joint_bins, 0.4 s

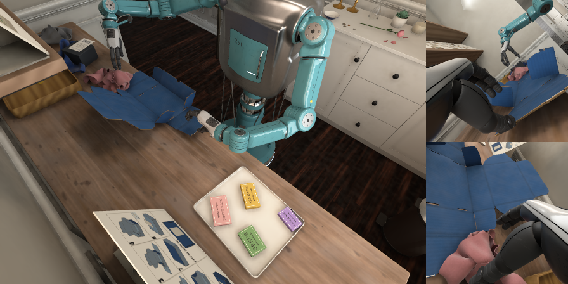R joints 39 59 -8 77 91 -82 -56, 511 -454 916, 6 4 -100, 63 78 7, 96, tips 15 -10 124, 21 104 125, 4 104 125. L joints 34 23 -25 85 104 -64 -75, 500 54 869, 9 -67 -73, -10 73 -68, 47, tips 15 -16 124, 21 -77 125, 4 -78 125. Torso joints 268. Base. Camera 910 531 1575, -45 -41 -80, -70 71 3

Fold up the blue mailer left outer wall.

176 122 93 89 117 123 128 255 128 128 128 128 128 128 128 128 128 128 128 128 128 128 128 127 124 128 128 128 128 128 128 128 128 128 129 128 128 128
